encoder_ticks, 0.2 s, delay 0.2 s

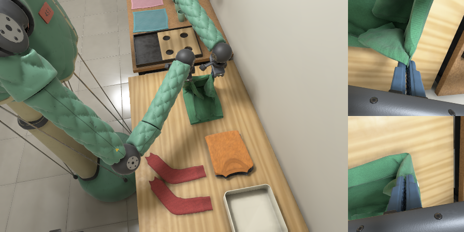R joints 23 20 -49 106 40 -89 55, 620 44 149, 4 31 -95, 0 95 31, 4. L joints 70 20 -102 83 68 -87 -110, 771 46 148, -4 31 -95, -2 95 31, 4. Torso joints 930. Base. Camera 486 -799 1073, 3 56 -83, 99 -16 -6
2312,2280,1488,3259,2504,1039,2676,4,2848,2280,887,2990,2817,1059,797,4,930,0,0,2048

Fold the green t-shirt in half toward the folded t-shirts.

2305,2290,1497,3263,2515,1049,2668,4,2847,2266,886,2979,2817,1052,801,4,930,0,0,2048
